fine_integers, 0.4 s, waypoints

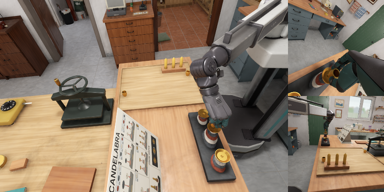R 399 586 983, 1 0 -100, -60 80 0, 20, tips 16 27 122, 25 61 123, 6 64 123, -8 29 64, -17 31 56. Base. Camera 580 977 1532, 17 -67 -72, -98 -15 -9
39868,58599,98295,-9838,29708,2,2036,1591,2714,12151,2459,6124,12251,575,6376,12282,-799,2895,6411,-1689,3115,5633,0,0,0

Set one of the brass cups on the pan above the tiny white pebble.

39986,58888,98262,-20624,23684,-28,518,1888,5391,11103,2159,4724,11849,571,4877,11683,-782,2837,6450,-1654,3114,5772,-5,11,0
